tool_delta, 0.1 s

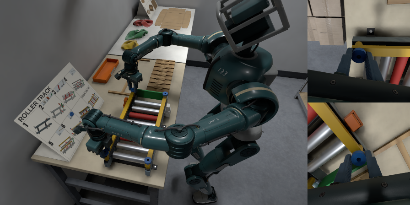R -119 722 842, 0 100 1, -82 -1 58, 28. L -206 722 437, 1 100 0, 41 0 91, 27. Base. Camera 843, 0 70 71, 100 0 0

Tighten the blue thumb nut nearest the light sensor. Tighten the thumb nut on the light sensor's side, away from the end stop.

R499500500499499558491 L501499500500500558490 B500500500
